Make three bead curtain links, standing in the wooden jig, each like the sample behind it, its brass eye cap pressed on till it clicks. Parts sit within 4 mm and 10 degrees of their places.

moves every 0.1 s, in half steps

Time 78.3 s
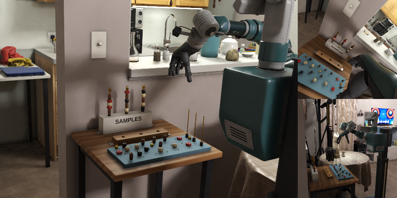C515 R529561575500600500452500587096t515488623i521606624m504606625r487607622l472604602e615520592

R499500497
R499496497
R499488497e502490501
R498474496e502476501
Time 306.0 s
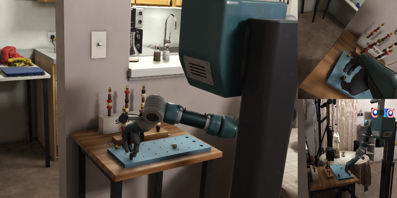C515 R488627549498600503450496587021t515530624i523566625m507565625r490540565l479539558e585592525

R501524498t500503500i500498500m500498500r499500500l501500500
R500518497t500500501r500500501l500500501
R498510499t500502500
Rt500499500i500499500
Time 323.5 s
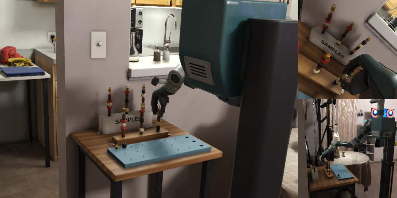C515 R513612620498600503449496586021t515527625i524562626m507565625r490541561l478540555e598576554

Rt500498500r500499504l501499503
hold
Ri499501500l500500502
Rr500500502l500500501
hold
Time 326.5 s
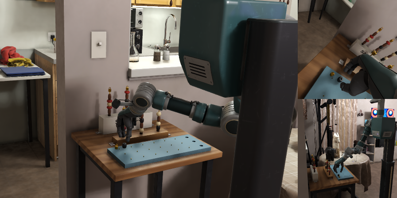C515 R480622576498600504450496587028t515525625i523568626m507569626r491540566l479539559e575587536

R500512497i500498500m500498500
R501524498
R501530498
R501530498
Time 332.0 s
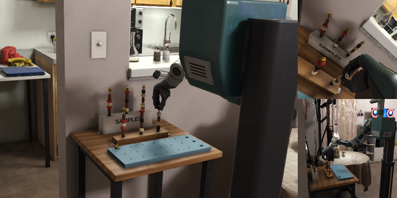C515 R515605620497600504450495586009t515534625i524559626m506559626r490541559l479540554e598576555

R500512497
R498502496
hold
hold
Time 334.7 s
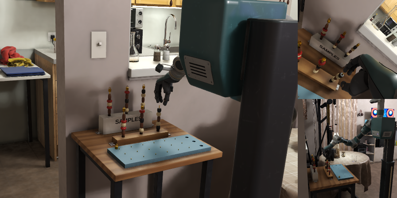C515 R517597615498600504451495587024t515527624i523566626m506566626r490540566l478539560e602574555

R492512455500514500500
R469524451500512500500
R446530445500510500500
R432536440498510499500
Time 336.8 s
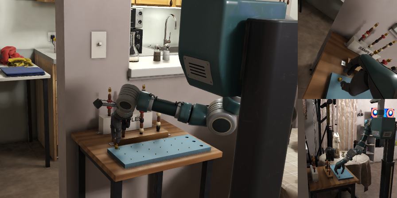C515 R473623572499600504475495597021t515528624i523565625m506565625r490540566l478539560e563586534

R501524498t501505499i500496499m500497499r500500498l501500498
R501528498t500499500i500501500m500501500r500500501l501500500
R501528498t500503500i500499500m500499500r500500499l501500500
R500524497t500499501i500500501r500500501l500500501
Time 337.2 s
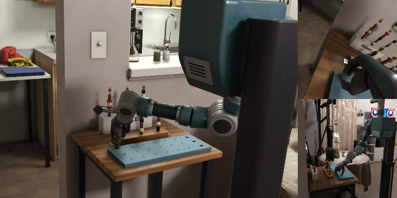C515 R473629572499600504475495597017t515531624i523563625m506564625r490540565l479539559e563586533

R500518497t500501500i500499500
R500510497t500504499i500497499m500497499r500501498l500500498
Rt499500500i501500500m500500501r500500501l500500501
Rt500499501i500501501m500501501r500500501l500500501
Rt500498501
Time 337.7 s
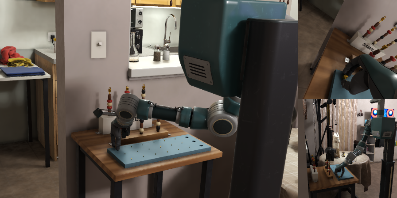C515 R473631572499600504475495597016t515531624i524563626m506563625r490540566l478539560e563586533

Rt500502500i500497500m500497500
Rt500505500i500493500m500495500
Rt500505500m500495500
Rt500505500i500493500m500495500
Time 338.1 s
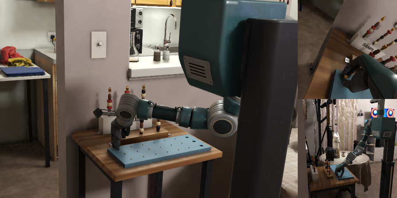C515 R473631572499600504475495597007t515535625i524557626m506558626r490540566l478539560e563586533

Rt500505500i500493500m500494500
Rt500500499i500498499m500494500
Rt501504498i499496498m500498498
Rt501508497i499496498r500500497l501500498
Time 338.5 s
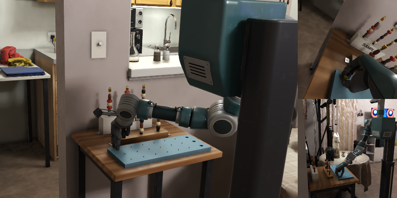C515 R473631572499600504475495597004t515535624i524554626m506555625r490540566l478539560e563586533

Rt501507499i499497499
R501490498r500500497l501500497
R501476498r500500497
R504460501500498500500r500501498l500501498
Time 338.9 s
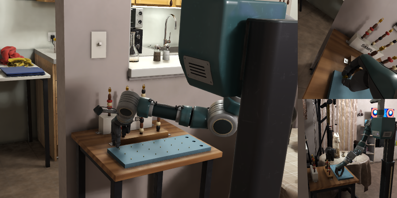C515 R473627572499600504475495597004t515536625i524554626m506556625r490540562l479539556e563586533

R511448508
R532442530500494500500e527492534
R551442549501490498500e548490546
R563444560501488498500t501506498r500501499l500500499e559488549
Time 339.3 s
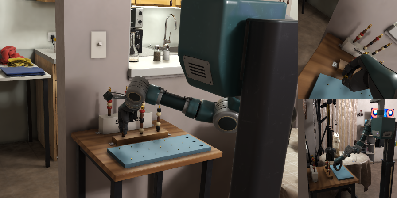C515 R481616580499600505469495595004t515536625i524554626m506556625r490541561l479540555e570585539

R566446562500488500500i499496499
R568446563500486500500r500500499
R566446562500486500500
R566448562500488500500
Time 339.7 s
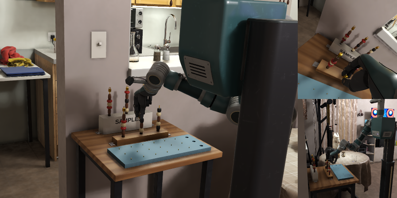C515 R496604594498600504460495592003t515537624i524555626m506556625r490541560l478540555e583581548

R566448562500488500500m500497499r500500499l500500499
R566448562500488500500
R564450562500488500500t501506498e558462539
R552460561500490500500
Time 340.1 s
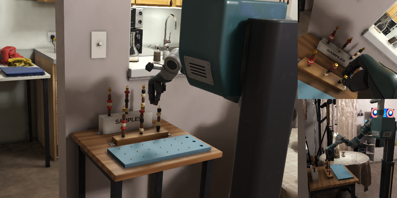C515 R510594608498600504452495588003t515537624i524555626m506556625r490541559l478540554e596575556

R539474562500492500500
R522490552
R511500540
R503500520
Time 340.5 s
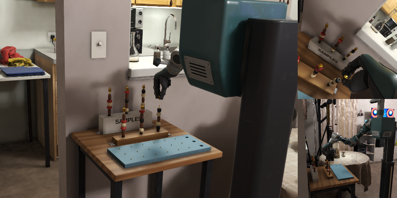C515 R514593619498600503450496586003t515537624i524555626m506556625r490541559l478540554e599570561

R501498506
hold
hold
R499512494
R499524494
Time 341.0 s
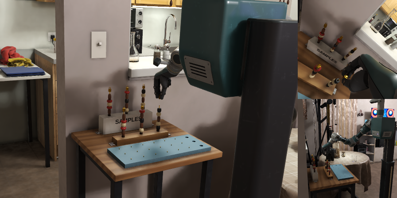C515 R514593619498600503450496586003t515537624i524555626m506556625r490541559l478540554e600570561

R498528496
R498526496
R498522499
R500516500
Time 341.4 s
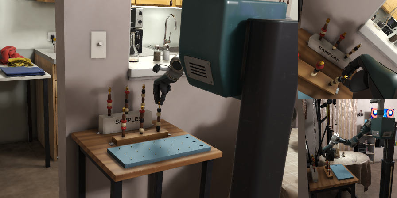C515 R514599619498600503450496586003t515537624i524555626m506556625r490541559l478540554e600572559

R500512500
R500510497
R500506497
hold
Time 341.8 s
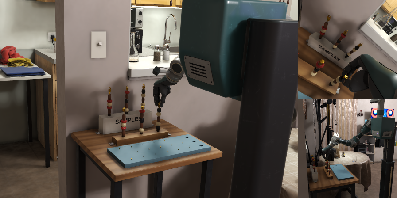C515 R514601619498600504450496586003t515537624i524555626m506556625r490541559l478540554e600572558

hold
R500504497t501510497i498493497m500496499r499501499
R500506497t501512496m500496498r499501498l500501498
R500508497i498493497m500496498r500501498
R500510497r500501498
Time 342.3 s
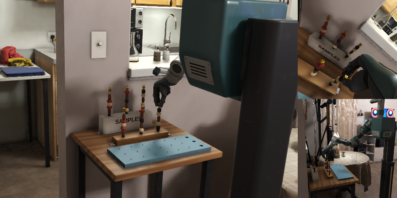C515 R514602620497600504450495586002t515537624i524554626m506556625r490542558l478541552e600572558

hold
hold
Rt501509497i499495498m500497499
Rt501503499i500498499m500499499
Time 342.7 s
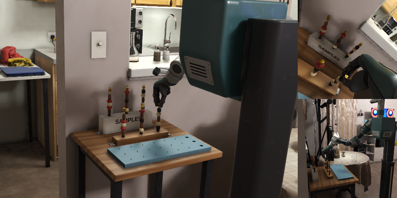C515 R514602620497600504450495586002t514537624i524554626m506556625r490543557l478541552e600572558

Rt500499500i500501500m500501500
Rt500499500m500501500
Rt500498500i499502500m500502500
Rt500498500i500502500m500503500
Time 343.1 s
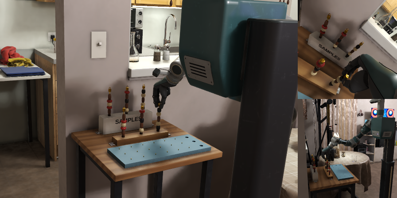C515 R514603620498600503450496586006t514535624i524556626m506557625r490543557l478541552e600573558

Rt500496500i500506500m500505500r500499501l500500501
Ri500506500r500500503l501499504
Rr500500504l500499503
Rr500499503l501497503
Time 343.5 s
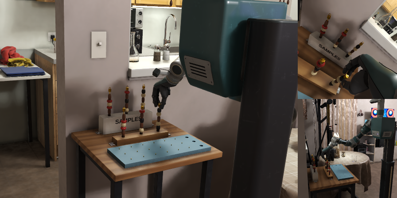C515 R514603620498600503450496586015t514532624i524562626m506562625r490542560l478540555e600573558

Rr500499502l501498503
Rr500500502
Rr500500502
R500492497r500500502l500500501
R500488497r500500502l500500501
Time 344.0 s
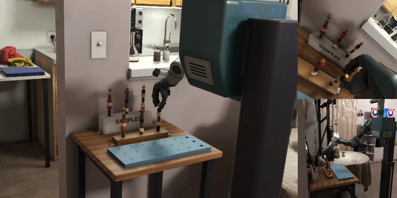C515 R514603619498600503450496586016t514531624i524562626m506562625r490541563l479538558e600573558

R500490497r500500502
Rl500501501
Rr500499501
hold
Rt501502501i500496500m500498501r500499501
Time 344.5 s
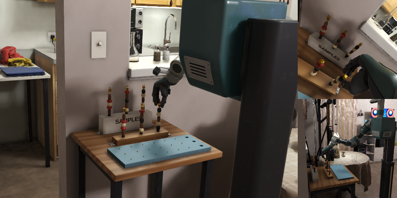C515 R515602620498600503450496586016t514531624i524562626m506562625r490541565l478539559e600572558

Rt501504501i500494500m500496501
Rt501505500i500494500m500495500
Rt500507500i499493500m500494500
Rt500506500i499493500m500494500
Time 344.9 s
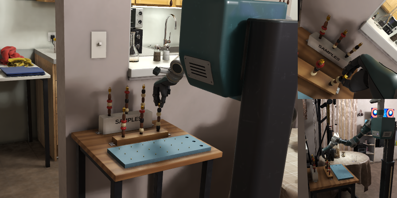C515 R515602620498600503450496586006t515535625i524556626m506557626r490540566l478539559e600572558

Rt500502499i499497499m500499499
Rt501507497i499496498m500498498r500500499
Rt501508497i499497498r500500497l501500497
Rt501508498i500500499
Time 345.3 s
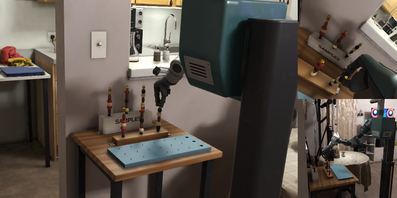C515 R514601620498600503450496586004t514535625i523552626m507556625r490540565l479539558e600572558

Rt501506498i500501499r500500497
R498498496i500501499r500501498l500501498
Rt502507498i500501499r500501498
Ri500501499
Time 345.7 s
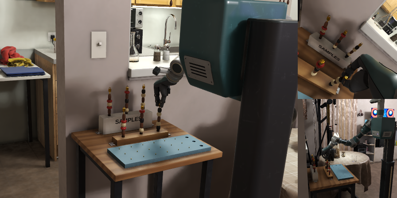C515 R514601619498600503450496586004t514535625i523552626m507556625r490541562l479540555e600572558

hold
R500492497
R500488497
hold
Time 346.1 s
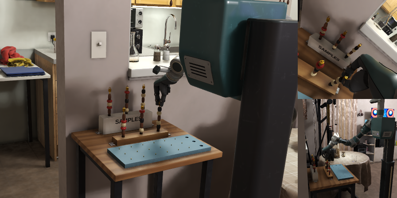C515 R514600619498600503450496586004t514535625i523552626m507556625r490541561l479540555e600572558

hold
hold
R498500499
R497504498
R496506499
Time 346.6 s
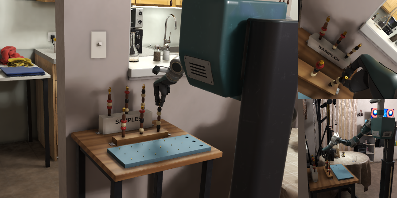C515 R514601620498600503450496586004t514535625i523552626m507556625r490541561l479540555e599572558

R497506498
hold
hold
hold
Rt502505499i501504501
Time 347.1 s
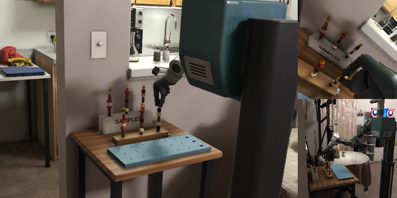C515 R514601620498600503450496586004t514535625i523552626m507556625r490541561l479540555e599572558

Rt501502500i500501500m500499500
Rt500499500m500501500
Rt500499500i500501500m500502500
R498500499t500499500i500503501m500502500
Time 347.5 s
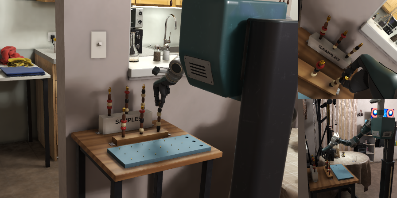C515 R514601620498600503450496586006t514533625i523551626m507558625r490541561l479540555e599572558

Rt500498500i501507502m500503500
Rt500495500i500513502m500505500r500500501l500500501
Rt501491499i499514500m500510500r500500502l500500502
Rt501487499i500516498m500514500r500499503l500499503
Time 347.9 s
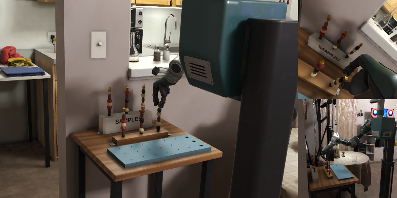C515 R514602620498600503450496586024t515526625i522564628m507566625r490541563l478540556e599572558

Rt500485499i501517497m500517500r500500502
Rt500488500i501514498r500500502l500499502
Rt500495500r500500502
Ri500503500
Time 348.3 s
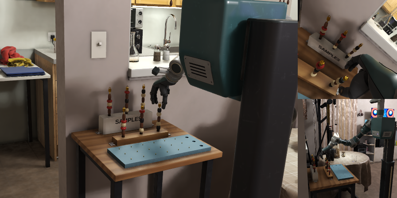C515 R514602620498600503450496586052t515513624i524580625m507581625r490540566l479539559e599572558

Rl501500501
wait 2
R500494497
R500480497
R501462496
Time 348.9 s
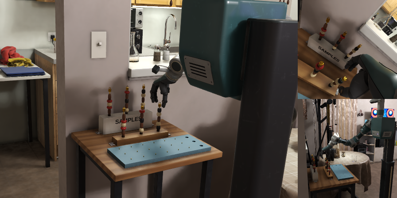C515 R514599620498600503450496586052t515513624i524580625m507581625r490540566l479539560e599572559

R506446492
R518442486
R541450473
R565464460
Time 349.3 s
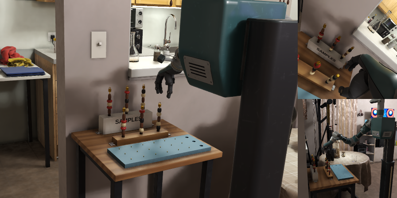C515 R520588616497600504450495586052t515514624i524580625m507581625r490540566l479539560e603570560

R579472451e584484481
R583474449501500498500
R584474451
R578476452
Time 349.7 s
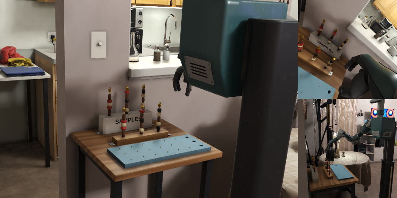C515 R539582606498600505450495587052t515514624i524580625m507581625r490540566l479539560e622566555

R561480460
R542486471
R520494485
hold
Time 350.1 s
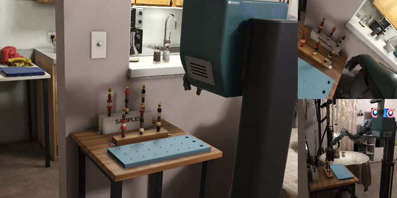C515 R547580601498600504450495587052t515514624i524580625m507581625r490540566l479539560e633561550

hold
hold
hold
hold
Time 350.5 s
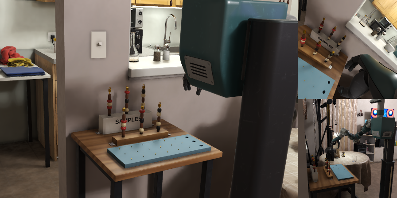C515 R546580602498600504450496587052t515514624i524580625m507581625r490540566l479539560e633561551

hold
hold
hold
hold
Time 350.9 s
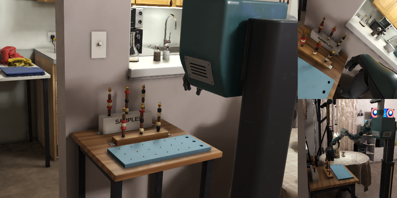C515 R546580602498600504450496587052t515514624i524580625m507581625r490540566l479539560e633561551

done
